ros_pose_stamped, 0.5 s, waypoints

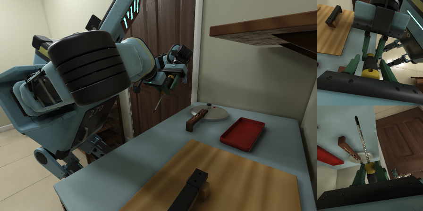R 407 71 188, 33 62 -71, -88 47 0, 26. L 416 87 207, -32 -62 -71, -89 46 -1, 58. Base. Camera 540 -568 349, -23 91 -33, 97 24 -3
right_pose: {position: {x: 0.4074, y: 0.0712, z: 0.1878}, orientation: {x: -0.475, y: 0.793, z: 0.196, w: 0.327}}
right_gripper: {position: 0.0264}
left_pose: {position: {x: 0.4161, y: 0.0875, z: 0.2069}, orientation: {x: 0.478, y: -0.793, z: 0.199, w: 0.321}}
left_gripper: {position: 0.0576}
base: {forward: 0.0000, left: 0.0000, turn_left: 0.000}

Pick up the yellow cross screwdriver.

right_pose: {position: {x: 0.4074, y: 0.0711, z: 0.1880}, orientation: {x: -0.475, y: 0.793, z: 0.196, w: 0.327}}
right_gripper: {position: 0.0000}
left_pose: {position: {x: 0.4162, y: 0.0876, z: 0.2071}, orientation: {x: 0.478, y: -0.793, z: 0.199, w: 0.321}}
left_gripper: {position: 0.0203}
base: {forward: -0.0004, left: 0.0003, turn_left: 0.000}
